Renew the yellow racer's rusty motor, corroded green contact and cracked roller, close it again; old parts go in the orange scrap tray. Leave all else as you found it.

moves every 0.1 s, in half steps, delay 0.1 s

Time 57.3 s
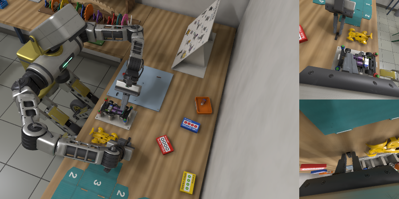C555 R489756369522575563406500533018e407704350 L482738403478572435405500532000e493714509

hold
R499498502
R499482502
R499460502503502499500e496480503
R496440509506506501500e488472501
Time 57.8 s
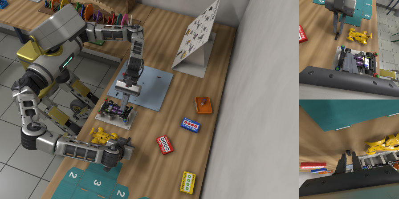C555 R488750370523574563406500535018e406701350 L482738403478572435405500532000e493714509

R489430523511508501500e473472496
R476438551516512499500
R465458574518516500500
R455476589518516500500
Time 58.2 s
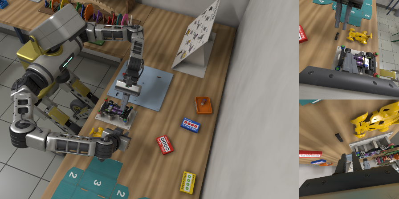C555 R484739380529567568410496542018e396696348 L482738403478572435405500532000e493714509

R454488593517514497500
R455492594517514497500e443496489
R457494590514512498500e455502492
R468502573512510499500e473514492
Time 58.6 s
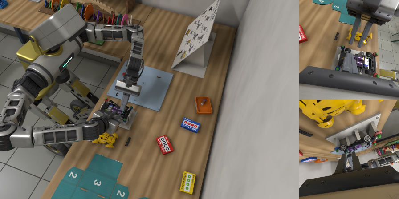C555 R474736401538558572415492551018e383696345 L482738403478572435405500532000e493714509

R483508550507506499500e492516494
R494506526504502500500e499506497
hold
hold
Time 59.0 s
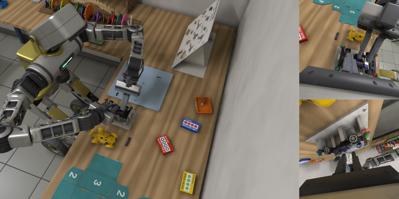C555 R472737407540555573416490554018e382698344 L482738403478572435405500532000e493714509

hold
hold
R499500502
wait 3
R500512504500500500482 L499512497500502500510
R503526508 L498522495500502500509
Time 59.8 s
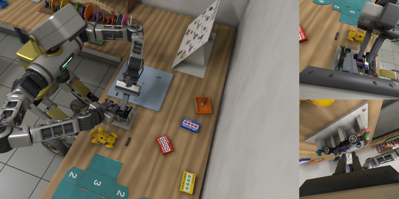C555 R472738408540555573416490553018e382698344 L482738403478572435405500532000e493715509

R502532505 L498524495
R500528500 L499518497
R499526497
R497536496
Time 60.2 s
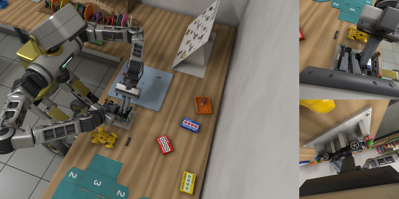C555 R472742409541554573416491553000e383700343 L482742402477572434406500533008e493717509

R497538496
hold
hold
L500506500502500501492
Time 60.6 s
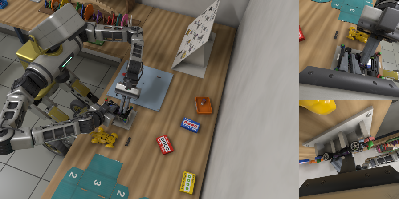C555 R472742409542552574416492553000e383701343 L482742402478572434406501533008e493717509

hold
hold
hold
hold
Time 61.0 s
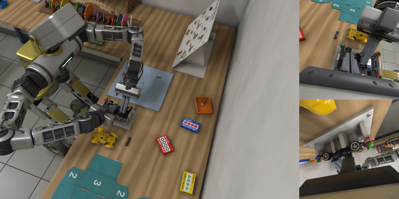C555 R472742409542552574416492553000e383702343 L482742402478572434405501533002e493717509

hold
L500498500
L500488500502500501500
L500476500500500500500e498478504
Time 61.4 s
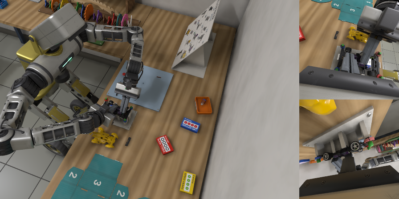C555 R472742409542552574416492553000e383702343 L482740402478572434405501532002e493716509

L501472498e498480504
R497538496494502508500 L503482499
hold
hold
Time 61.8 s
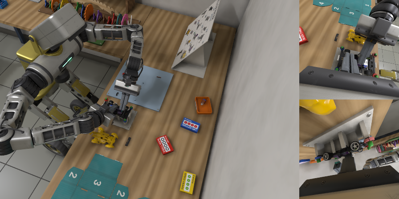C555 R472742409543552574416492554000e382701343 L482737402478572434405501533002e493713509

hold
L502502496
R497528496 L516502499497494501500
R497510496 L540502504497486501500
R498492495 L566504509496478498500
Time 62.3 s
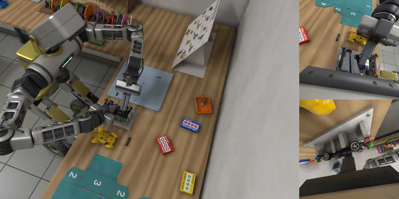C555 R472742409541554573416491554000e382701343 L487737403483571432403501526002e493714510

R502472492496498505500 L586504514495470497500
R509466476494496504500 L598502518494466499500e501500531
R522484449490492502500 L602502518494464499500e500492524
R534500423486488502500e530490507 L603504516493462497500
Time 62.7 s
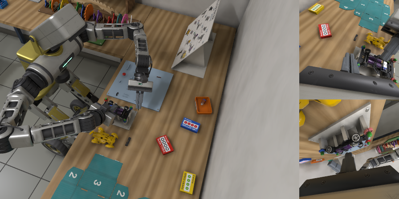C555 R475737400537559572414492550000e384698344 L509738406502567426400503500002e493714516

R540506411486486502500e543490512 L601504517493464497500
R542506407484486501500 L601504519492464498500
R541508404483486503500 L601504517494464499500
R540518411483484503500 L601504517495464497500
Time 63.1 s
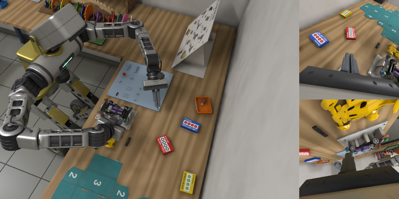C555 R484738379528568568409496541000e395697347 L532738410524563426404503472002e493714518

R535540421482484500500 L601504517493464497500
R525554443485488499500 L601504517493462497500
R514554471489492499500 L601502517495462497500
R505540489 L599502516495464497500e498498466
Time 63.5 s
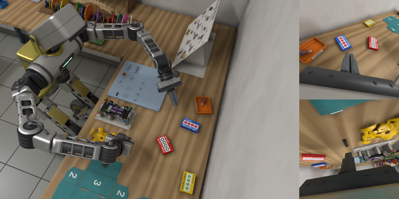C555 R488748369522574564406499533000e406702350 L551739413542560432414503449002e493715513

L601504517492464498500e498498457
L601504517492464498500e494500446
L599504516493464497500
L582506514495470497500
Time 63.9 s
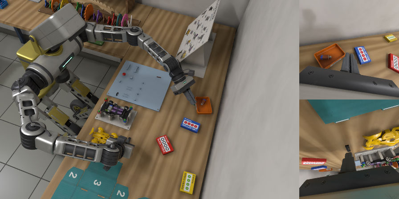C555 R489750369522574563406500533000e406703350 L574739417560556443431501428002e492715502

R500500500 L556516509496480498500
L530518503498488499500
L511508501
hold
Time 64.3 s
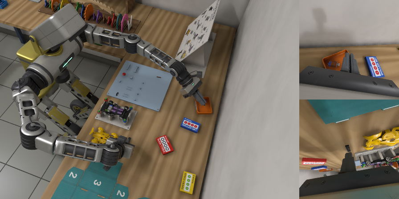C555 R489750369522574563406500533000e406703350 L582742418566554448439500421002e490717493

hold
hold
hold
R500500500500500500518 L501524498
R500504500 L501546498
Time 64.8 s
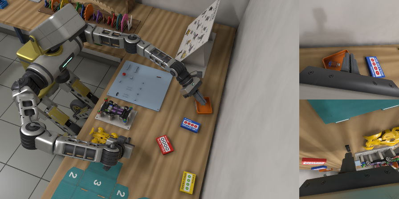C555 R489750369522574563406500533000e406703350 L582744418566554448439500421002e490718493

R502516501 L499548497
R502526501 L498534499
R502526501 L500518500
R499518502498502499500
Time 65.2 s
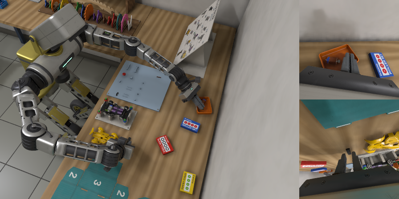C555 R489754369522574563406500533018e407705350 L582752418566554448439500421002e490722493

R499510502
R501502498500500500500
hold
hold
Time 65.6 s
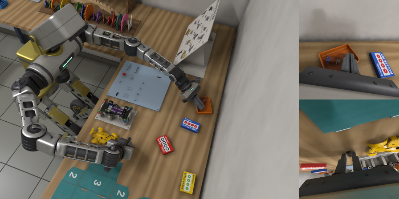C555 R489755369522575563406500534018e407705349 L582752418566554448439500421002e490722493

L500500500500500500510
L500500500500500500508
hold
hold
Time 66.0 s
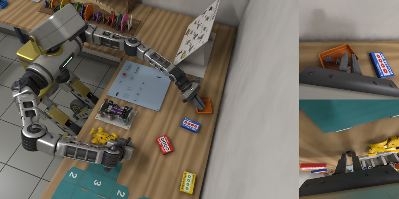C555 R489755369522575563406500534018e407705349 L582751418566554448439500421010e490722493

L500496500
L499478502
L496460505
L479464521503494504500
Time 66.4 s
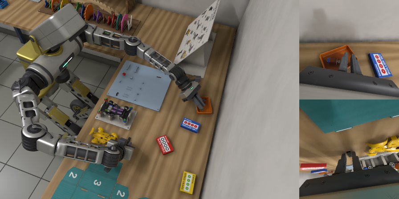C555 R489755369522575563406500534018e407705349 L581747418566554448439500421010e490720494

L460482537504490506500e515462580
L449492551503486508500
L434500564506482512500
L424502572505480513500
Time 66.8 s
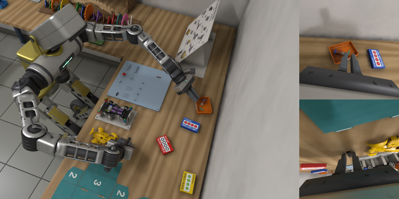C555 R489755369522575563406500534018e407705349 L570744429568560457447499415010e493712513

L422502576505480513500
L422504576507480514500
L422504576507480514500e487478565
L422502576507480514500
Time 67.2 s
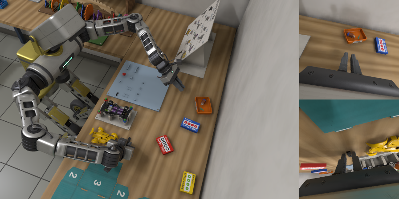C555 R489755369522575563406500534018e407705349 L553745446568567470461498408010e491708530

L422502576507480514500
L423504574507480514500
L423502574507480514500e480490552
L432506565506482512500e481488540
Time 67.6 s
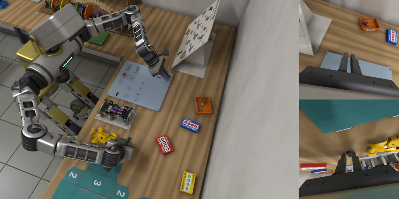C555 R489755369522575563406500534018e407705349 L536745463564575483476499403010e487706543

L452516546505486509500
L472520527
L489512510500498504500
hold
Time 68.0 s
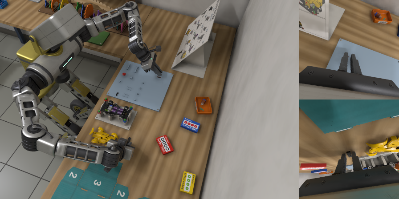C555 R489755369522575563406500534018e407705349 L529748470562578488482500402010e485706547

L500500500
hold
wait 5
L501514498503504499503
L501526498503506499500
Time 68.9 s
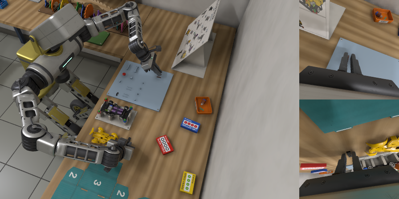C555 R489755369522575563406500534018e407705349 L529748469562578488482500402011e485706547

L499526497500504500500
L498518499
hold
L500502500
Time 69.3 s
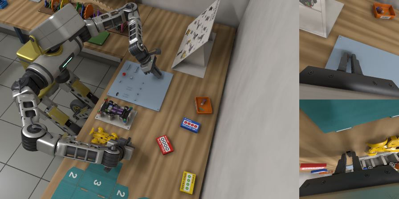C555 R489755369522575563406500534018e407705349 L529753469562578487479500402013e485708548

hold
hold
L500500500500502500487
hold
L500500500500500500500
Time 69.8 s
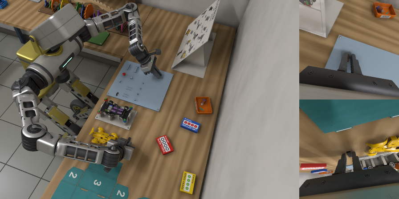C555 R489755369522575563406500534018e407705349 L529753469561578487478500402002e485708548

hold
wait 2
L500490500500502500500
L499470497500504500500
L493448488500518500500
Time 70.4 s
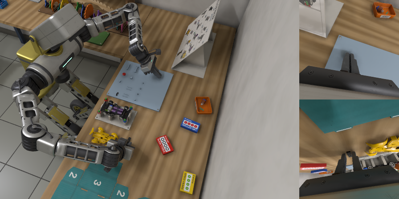C555 R489755369522575563406500534018e407705349 L529751469561578486477500403002e485707548

L481434471497540501500
L466440451496554503500
L452464429498560504500e501488494
L442484413498562504500e508488477
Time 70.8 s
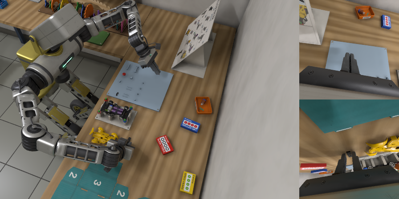C555 R489755369522575563406500534018e407705349 L523739461553578467448499414002e484704549

L439494409497560505500
L438498411497558505500
L439500409498560504500
L439498409498560504500
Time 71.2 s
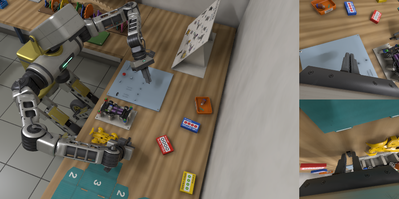C555 R489755369522575563406500534018e407705349 L509737441529579447416495446002e488704540

L438498411498558504500e520506434
L438498411496558503500e518510429
L440498412496560505500e516514419
L440498412497558505500
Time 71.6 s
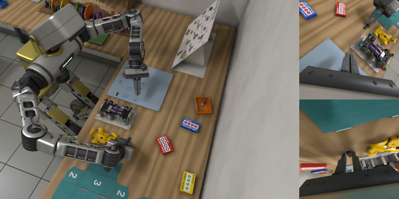C555 R489755369522575563406500534018e407705349 L495737421500579438401492489002e492707523

L440498412498558504500
L450506428499548502500
L468516451497532501500
L483516474497516501500
